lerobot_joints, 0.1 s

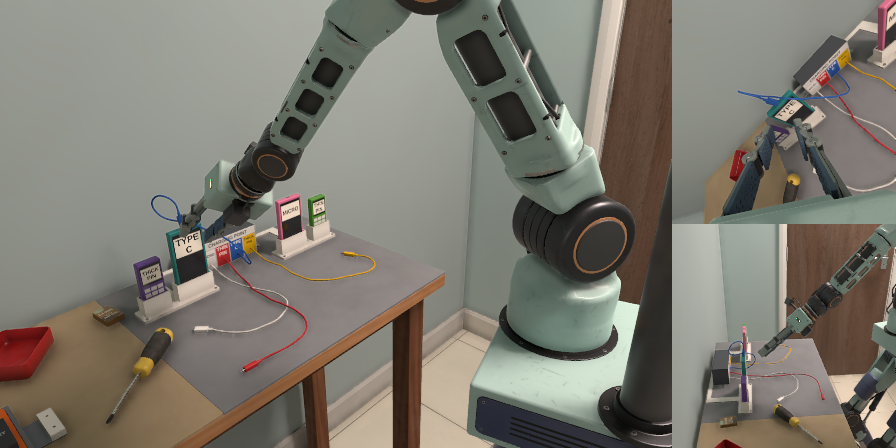R joints -45 26 -43 122 -11 -10 68, 639 28 174, 76 -10 -64, -48 -75 -46, 36. Torso joints 325. Camera -30 671 574, 47 -78 -41, -87 -49 -4
{"j1.pos": -45.0, "j2.pos": 26.0, "j3.pos": -43.2, "j4.pos": 121.8, "j5.pos": -10.5, "j6.pos": -10.4, "j7.pos": 68.2, "grip.pos": 26, "t1.pos": 325.1}

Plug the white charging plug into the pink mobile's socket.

{"j1.pos": -30.9, "j2.pos": 20.8, "j3.pos": -27.7, "j4.pos": 123.9, "j5.pos": -11.1, "j6.pos": -10.3, "j7.pos": 82.2, "grip.pos": 36, "t1.pos": 325.1}
